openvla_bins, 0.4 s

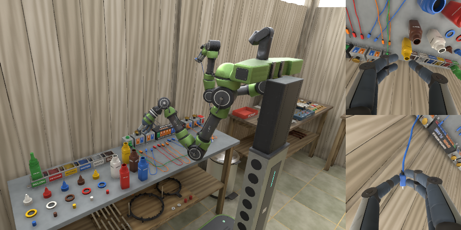R 196 -433 1711, -43 42 80, -24 80 -55, 8, tips 0 -14 145, 12 11 146, -12 11 146. L -190 108 1382, -41 72 56, -61 24 -76, 22, tips 0 20 145, 12 -19 147, -12 -19 147. Base. Camera 902, 5 -92 -38

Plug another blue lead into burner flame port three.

101 142 79 134 73 130 0 128 128 128 128 128 128 128 128 128 128 128 128 128 128 128 45 128 128 128 128 128 128 128 128 128 128 128 128
